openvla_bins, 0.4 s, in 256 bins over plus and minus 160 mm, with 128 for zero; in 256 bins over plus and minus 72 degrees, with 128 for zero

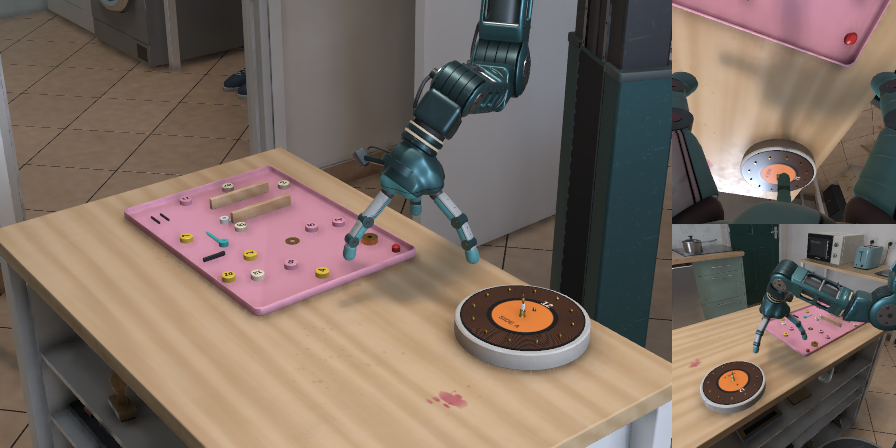R 114 30 1672, 3 90 44, 92 -20 35, 148, tips 0 -102 141, 89 51 141, -88 51 141. Base. Camera 860, -2 -89 -45

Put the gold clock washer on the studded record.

58 102 183 129 174 151 255 128 128 128 128 128 128 128 128 128 128 128 128
